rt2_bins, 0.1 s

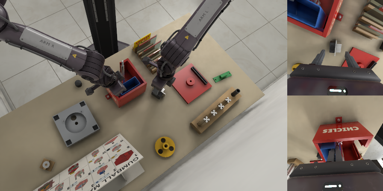R 438 41 897, -15 33 -93, -91 -42 0, 2. L 462 213 888, 0 0 -100, -70 72 -1, 66. Base. Camera 816 9 1783, -34 13 -93, 18 98 7

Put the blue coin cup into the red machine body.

0 128 128 126 128 128 128 248 128 128 128 128 128 128 101 128 128 128
